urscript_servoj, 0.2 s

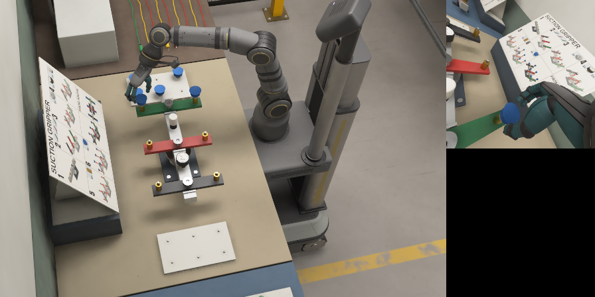R joints -2 8 -20 85 35 64 -58, 511 -36 999, 2 2 -100, 85 53 2, 46, tips 13 10 105, 20 68 105, 5 69 106. Torso joints 390. Base. Camera 602 1211 2491, -17 -54 -82, -97 23 5
servoj([-0.0294, 0.1390, -0.3521, 1.4907, 0.6098, 1.1251, -1.0196])
rq_move(109)
set_thumb([0.013, 0.010, 0.105])
set_index([0.020, 0.068, 0.105])
set_middle([0.005, 0.069, 0.106])
set_torso([0.390])
set_base([0.000, 0.000, 0.0000])

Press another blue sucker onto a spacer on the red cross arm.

servoj([0.0296, 0.1692, -0.3875, 1.4102, 0.6254, 1.1958, -1.0231])
rq_move(96)
set_thumb([0.013, 0.008, 0.105])
set_index([0.020, 0.071, 0.105])
set_middle([0.005, 0.071, 0.105])
